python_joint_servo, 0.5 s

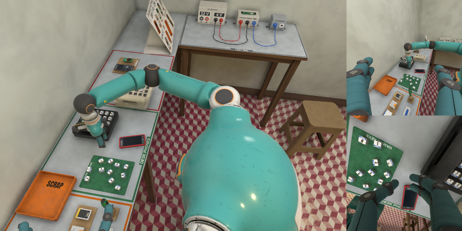R joints 102 42 -61 86 -93 100 -60, 534 -68 90, -2 0 -100, 58 -82 -1, 22, tips 0 -20 145, 12 19 147, -12 19 147. L joints 42 64 63 129 -60 87 -91, 326 286 421, 57 -81 -17, -82 -55 -14, 126, tips 0 75 145, 12 -74 147, -12 -74 147. Torso joints 412. Base. Camera 103 334 879, 18 -61 -77, -96 -29 0
right.servo_j([1.778, 0.738, -1.069, 1.508, -1.630, 1.742, -1.045])
right.gripper.move(0.022)
right.move_thumb(0.000, -0.020, 0.145)
right.move_index(0.012, 0.019, 0.147)
right.move_middle(-0.012, 0.019, 0.147)
left.servo_j([0.731, 1.109, 1.093, 2.249, -1.042, 1.520, -1.585])
left.gripper.move(0.126)
left.move_thumb(0.000, 0.075, 0.145)
left.move_index(0.012, -0.074, 0.147)
left.move_middle(-0.012, -0.074, 0.147)
torso.move(0.412)
base.move(0.000, 0.000, 0.000)

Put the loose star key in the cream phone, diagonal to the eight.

right.servo_j([1.768, 0.583, -1.138, 1.390, -1.704, 1.657, -1.315])
right.move_thumb(0.000, -0.021, 0.146)
